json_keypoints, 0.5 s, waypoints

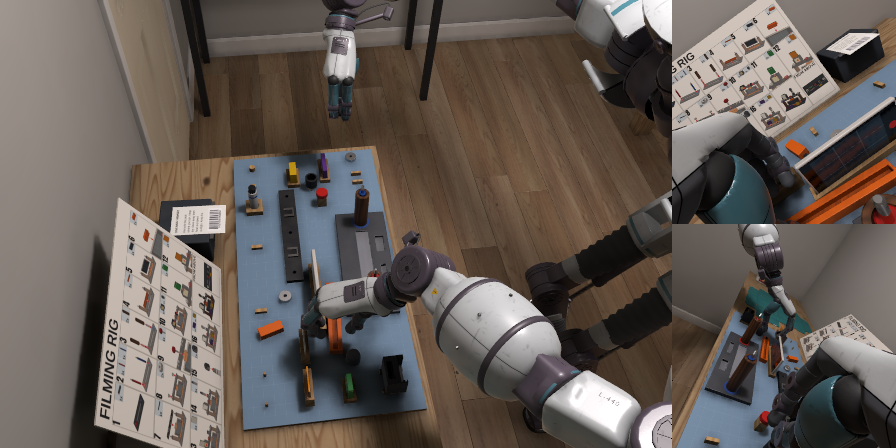R 666 -294 186, 6 20 -98, 28 94 21, 0, tips 22 52 153, 34 65 154, 9 64 154. L 736 175 74, 11 -1 -99, -99 8 -11, 37, tips 21 -30 153, 34 -87 155, 9 -87 155. Base. Camera 828 759 1167, -9 -60 -79, -99 13 1
{"right": {"points": [658.4, -318.1, 303.7, 663.1, -303.4, 184.3, 668.7, -284.7, 188.4], "thumb": [21.6, 51.6, 152.9], "index": [33.6, 65.5, 154.4], "middle": [8.8, 63.9, 154.1]}, "left": {"points": [722.8, 176.2, 193.8, 707.8, 177.6, 71.4, 763.9, 173.0, 77.6], "thumb": [21.5, -29.6, 153.1], "index": [33.8, -86.7, 154.6], "middle": [9.1, -86.6, 154.6]}, "base": [0.0, 0.0, 0.000]}

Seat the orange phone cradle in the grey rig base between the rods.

{"right": {"points": [657.8, -318.2, 303.8, 662.4, -303.7, 184.3, 668.1, -285.0, 188.5], "thumb": [21.5, 53.5, 152.4], "index": [33.2, 64.6, 153.4], "middle": [8.7, 62.4, 153.4]}, "left": {"points": [723.1, 175.9, 158.7, 710.7, 176.9, 36.6, 761.7, 173.2, 42.2], "thumb": [21.6, -32.8, 153.0], "index": [33.8, -84.5, 154.6], "middle": [9.1, -84.9, 154.5]}}
